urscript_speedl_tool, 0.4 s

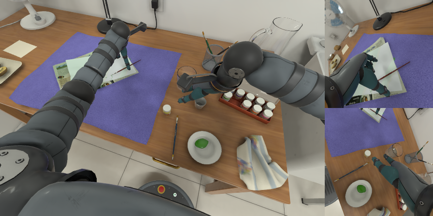R 123 396 232, 13 93 -34, -27 36 90, 48, tips 69 88 87, 35 146 93, 6 155 100, -23 148 93, -49 124 82. L -194 479 559, 1 100 -1, 64 -1 -77, 71, tips 15 12 123, 15 -105 124, 6 -44 75, -10 -40 66, -21 -39 60. Camera 1280, 0 85 52, 100 0 0

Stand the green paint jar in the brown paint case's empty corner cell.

speedl(in_tool([0.000, 0.000, 0.000, 0.00, 0.00, 0.00]), a=5) # right
rq_move(128) # right
set_thumb([0.000, 0.000, 0.000]) # right
set_index([0.000, 0.000, 0.000]) # right
set_middle([0.000, 0.000, 0.000]) # right
set_ring([0.000, 0.000, 0.000]) # right
set_little([0.000, 0.000, 0.000]) # right
speedl(in_tool([0.000, 0.000, 0.000, 0.00, 0.00, 0.00]), a=5) # left
rq_move(72) # left
set_thumb([0.000, -0.007, 0.001]) # left
set_index([0.000, 0.005, 0.001]) # left
set_middle([0.000, 0.000, 0.000]) # left
set_ring([0.000, 0.000, 0.000]) # left
set_little([0.000, 0.000, 0.000]) # left
